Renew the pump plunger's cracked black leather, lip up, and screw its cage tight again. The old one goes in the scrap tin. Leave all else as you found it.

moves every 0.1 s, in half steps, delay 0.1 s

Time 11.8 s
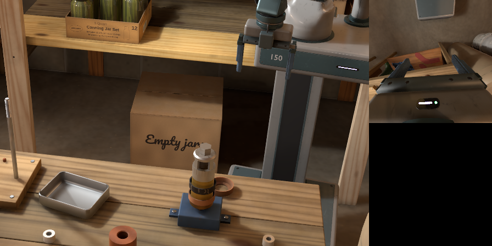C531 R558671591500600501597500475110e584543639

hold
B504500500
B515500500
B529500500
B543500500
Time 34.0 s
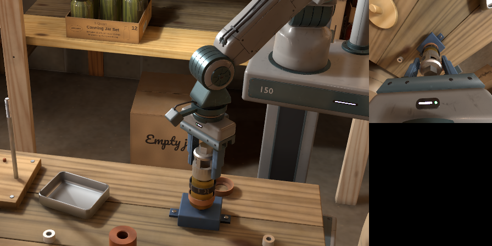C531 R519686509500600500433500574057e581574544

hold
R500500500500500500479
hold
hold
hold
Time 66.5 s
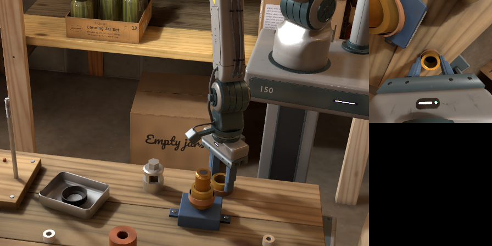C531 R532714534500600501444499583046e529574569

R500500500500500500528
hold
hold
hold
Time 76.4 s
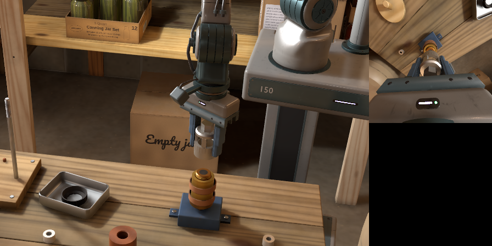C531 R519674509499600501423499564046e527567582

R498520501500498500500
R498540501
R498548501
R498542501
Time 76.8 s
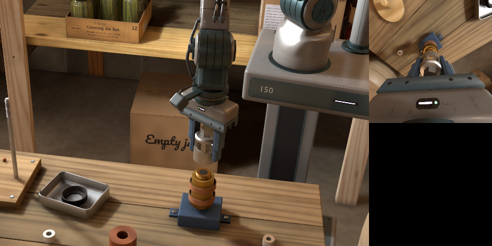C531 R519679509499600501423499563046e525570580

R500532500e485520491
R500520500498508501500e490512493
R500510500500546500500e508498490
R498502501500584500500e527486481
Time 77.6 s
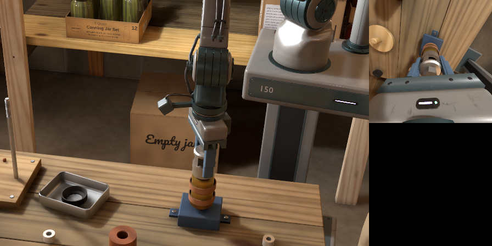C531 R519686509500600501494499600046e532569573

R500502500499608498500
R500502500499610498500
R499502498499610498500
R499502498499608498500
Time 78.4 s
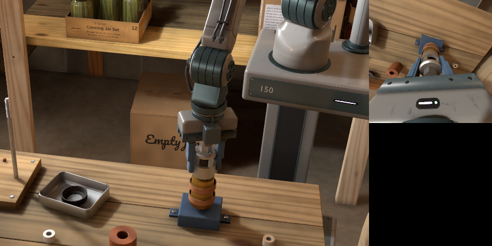C531 R519686509500600500600500503046e546565565

R499502498499608498500
R499502498498608496500
R499502498498610496500
R499502498498610496500
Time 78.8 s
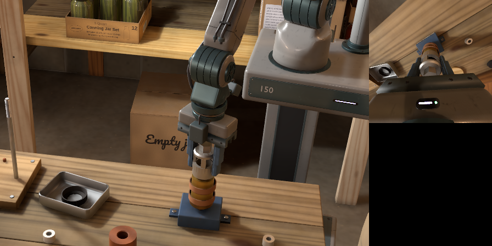C531 R519686509499600500572500430046e554564561

R499502498498608496500
R499502498497608497500
R499502498497608497500
R499502498497608497500
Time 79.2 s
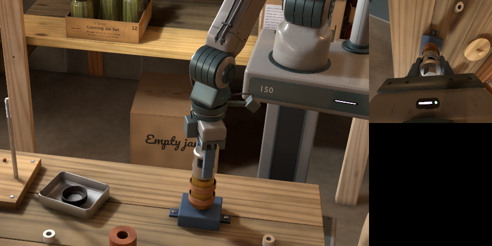C531 R519686509499600501499501400046e561565556

R499504498497608499500
R499504498497608499500
R499504498497610499500
R499504498497610499500
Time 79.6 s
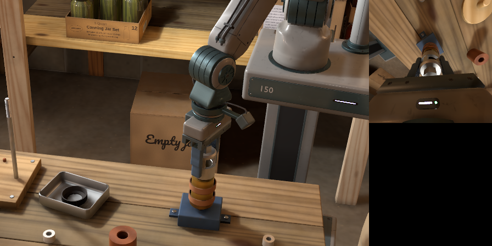C531 R519686509500600501428500431046e568568551

R499504498498608501500
R499504498498608501500
R500504500500608500500
R500504500500608500500
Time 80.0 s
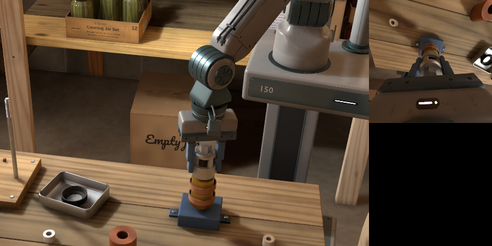C531 R519686509500600500400500504046e575571547

R500504500500608500500
R502504499500602500500
R502504499500564500500
R502504499500524500500
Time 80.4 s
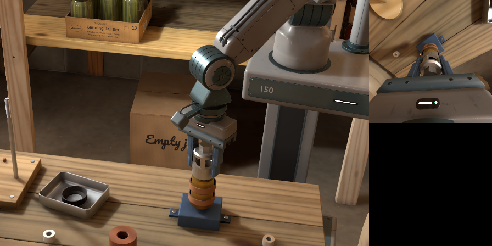C531 R519686509499600501430499571046e581575543

hold
hold
R502506499500498500511
hold
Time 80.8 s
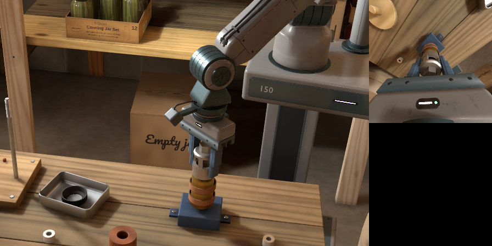C531 R519686509499600501433499574046e582575543

hold
hold
R501500502500492500500
R500500500500454500500
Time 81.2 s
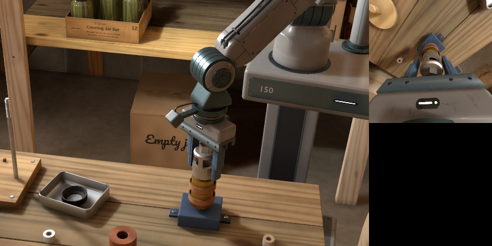C531 R519687509499600501432499574057e581575543

R498500501500414500500
R498498501500396500500
R500498500500392500500
R500498500501392502500
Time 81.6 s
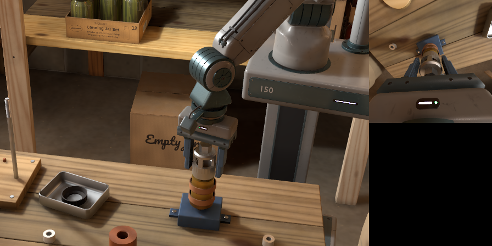C531 R519686509499600500402499521057e575571547

R500498500501392502500
R500500500500392500500
R500500500500392500500e456484529
R498498501498392501500
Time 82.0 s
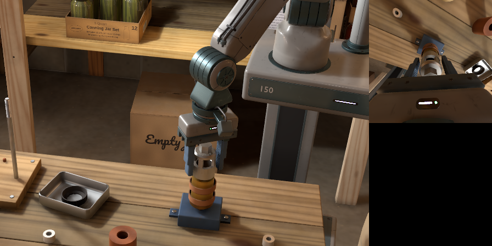C531 R519686509499600500417499444057e567567552

R500498500500392500500
R500498500500392500500
R500500500500392500500
R499500503500392500500
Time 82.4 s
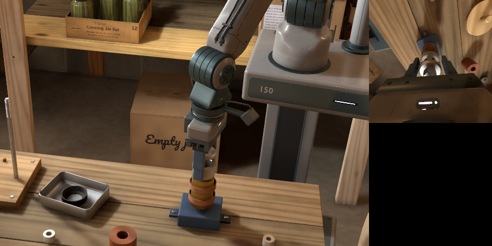C531 R519686509500600499482499402057e559565557

R501500502501392502500
R500498500499392503500
R500498500500392500500
R500500500500392500500
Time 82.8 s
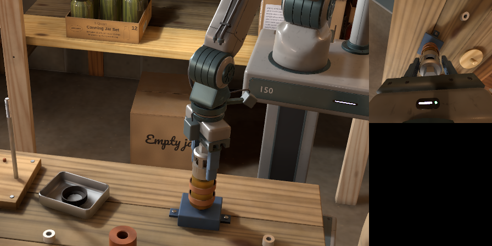C531 R519686509500600499558499419057e552565561

R500500500500392500500
R500500500501392502500
R498500501501392502500
R500500500500392500500
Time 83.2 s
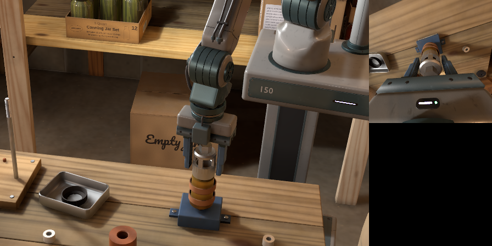C531 R519686509500600500599500486057e546565565

R500500500500392500500
R501498502500392500500
R500498500500392500500
R500500500498392501500
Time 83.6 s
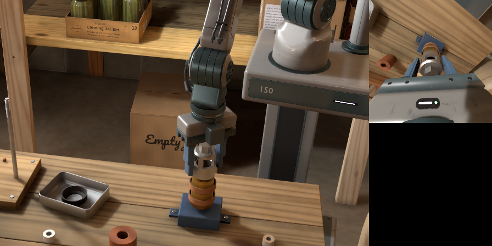C531 R519686509501600501579499561057e538567569

R498500501499392503500
R501500502501392502500
R500498500500392500500
R498500501500392500500
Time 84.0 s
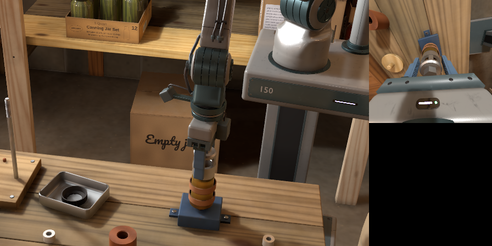C531 R519686509500600501511499599057e532569573

R498500501500392500500
R500500500500392500500
R500500500498400501500
R500500500498436501500
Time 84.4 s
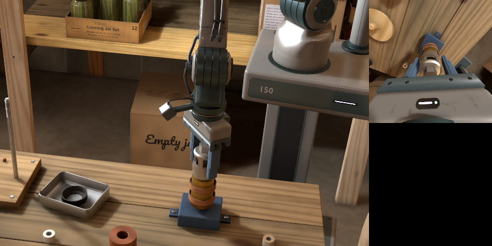C531 R519686509500600501436499577057e525572578

R500500500500476500500
R502500499
hold
hold
